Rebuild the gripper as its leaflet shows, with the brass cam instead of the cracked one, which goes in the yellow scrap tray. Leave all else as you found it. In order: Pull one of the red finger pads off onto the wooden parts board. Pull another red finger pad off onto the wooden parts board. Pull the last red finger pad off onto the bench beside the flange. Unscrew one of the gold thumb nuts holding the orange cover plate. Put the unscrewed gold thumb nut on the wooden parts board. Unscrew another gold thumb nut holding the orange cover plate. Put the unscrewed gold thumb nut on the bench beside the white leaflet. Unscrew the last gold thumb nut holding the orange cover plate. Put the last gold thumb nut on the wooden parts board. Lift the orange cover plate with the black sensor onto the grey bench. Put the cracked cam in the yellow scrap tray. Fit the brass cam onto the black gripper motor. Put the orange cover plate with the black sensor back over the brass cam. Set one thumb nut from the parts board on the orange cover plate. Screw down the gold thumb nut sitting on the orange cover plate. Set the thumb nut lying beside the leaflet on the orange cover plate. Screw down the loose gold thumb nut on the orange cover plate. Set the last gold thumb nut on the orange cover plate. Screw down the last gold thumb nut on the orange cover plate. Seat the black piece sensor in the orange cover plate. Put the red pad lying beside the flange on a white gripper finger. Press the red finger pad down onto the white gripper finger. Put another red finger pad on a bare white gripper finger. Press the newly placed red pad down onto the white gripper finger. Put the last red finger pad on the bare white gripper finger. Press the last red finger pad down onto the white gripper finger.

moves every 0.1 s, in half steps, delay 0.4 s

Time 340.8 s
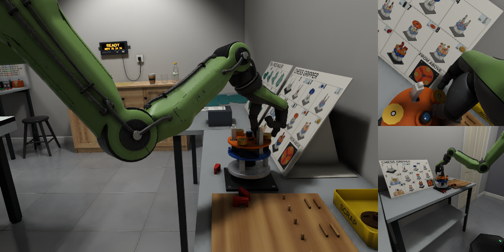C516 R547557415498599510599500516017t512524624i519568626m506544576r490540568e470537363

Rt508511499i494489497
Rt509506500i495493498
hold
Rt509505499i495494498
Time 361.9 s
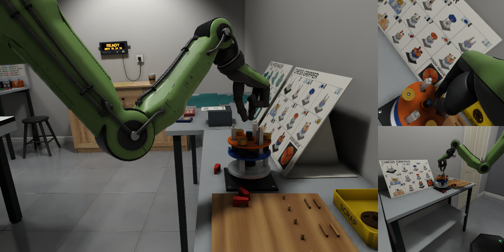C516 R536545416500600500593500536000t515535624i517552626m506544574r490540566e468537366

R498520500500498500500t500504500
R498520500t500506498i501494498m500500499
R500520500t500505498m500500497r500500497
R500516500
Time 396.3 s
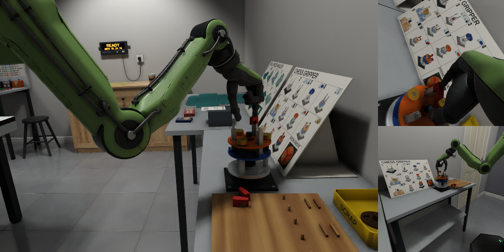C516 R535544419511599491580497560029t515516624i514578625m506543574r490540566e466538370

Ri502495500
R498528494i503495500
hold
R498530494i503495501
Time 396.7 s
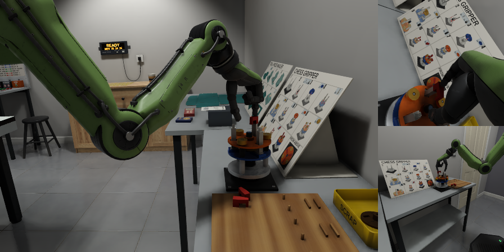C516 R535544419512599491580496560029t515516624i514579625m506543574r490540566e466538369

Ri502494501
R496530494
Ri502493500
hold
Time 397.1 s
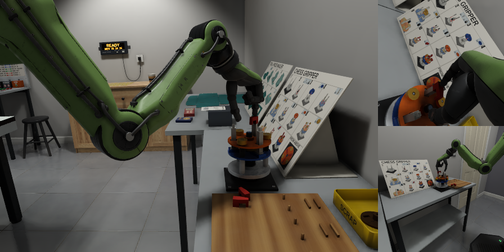C516 R535544419512599491580496560029t515516624i515579625m506543574r490540566e466538369

Ri502492500
Ri502492500
Ri502491500
hold
R498530494
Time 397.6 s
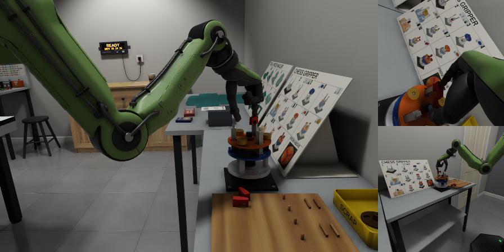C516 R535544419512599492580495559030t515516624i515579626m506543574r490540566e465538369

R496530494i502490499
hold
R497530492
Ri502490499
hold
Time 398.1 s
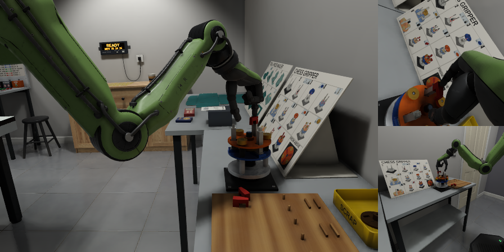C516 R535544419512599492580495559029t515516624i515578626m506543574r490540566e465538369

hold
R498524496
R500518498
R502512500
R502506502i502490500
R502502502i502492500
R500496502
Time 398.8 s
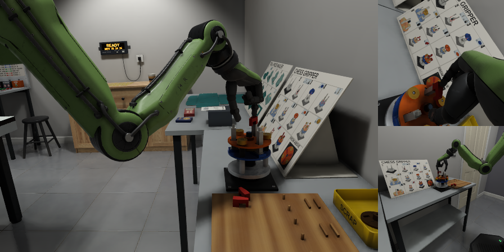C516 R535544419512599491580496559029t515516624i515577625m506543574r490540566e466538369

R500486500i500498500
R500476498500502500500i499504500
R497476490504508500500i498508500
R494484477508518501500
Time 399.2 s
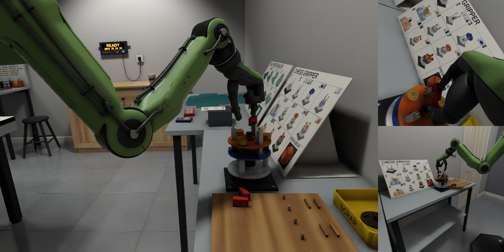C516 R536544419509599490580499560025t515516624i517571625m506543574r490540566e467537370

R493498465512526501500i499505500
R489510459514530501500
R489518457516532501500
R489518457516532501500
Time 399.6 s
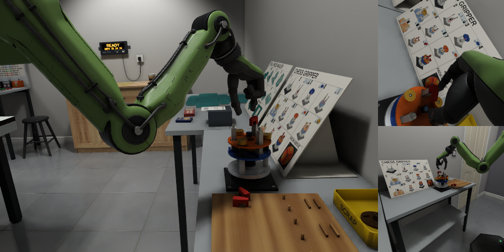C516 R535540419508599490582499558026t515517624i516572625m506543574r490540566e469536371

R489518457516532501500
R489518457516530501500
R489518457516530501500
R489518457516530501500
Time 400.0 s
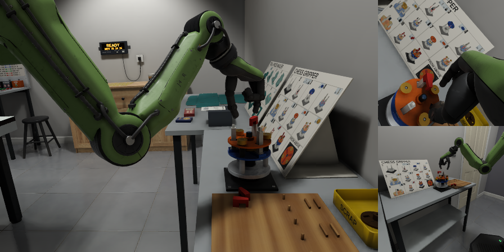C516 R533541411506600499592495539028t515517624i515577625m506543574r490540566e466539362

R487518457516532501500
R487518457518532501500
R487518459518530501500
R487520459516530503500
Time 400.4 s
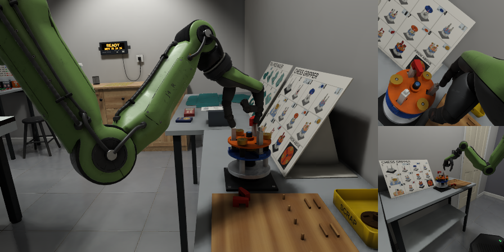C516 R531545403507599510598492516028t515517624i515577625m506543574r490540566e462541350

R489522459518530503500
R491522463518530503500
R490526467518530503500
R492530469518528503500
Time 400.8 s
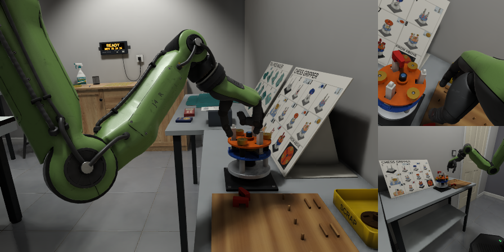C516 R528548394509597521599492493028t515517624i515577625m506543574r490540566e458541337

R492542469514520503500
R492558469510510501500
R494576475504496500500
R495584484500486500500
